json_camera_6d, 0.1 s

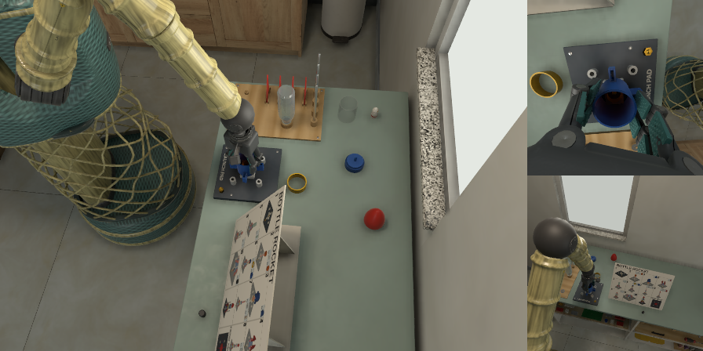R -54 -44 1329, 5 46 89, -88 -41 26, 57. Base. Camera 1236, -6 -47 -88
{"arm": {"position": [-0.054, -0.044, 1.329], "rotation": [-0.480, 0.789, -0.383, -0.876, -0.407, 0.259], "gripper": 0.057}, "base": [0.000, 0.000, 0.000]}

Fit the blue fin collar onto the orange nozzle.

{"arm": {"position": [-0.054, -0.043, 1.332], "rotation": [-0.480, 0.789, -0.384, -0.876, -0.407, 0.258], "gripper": 0.047}, "base": [0.000, 0.000, 0.000]}
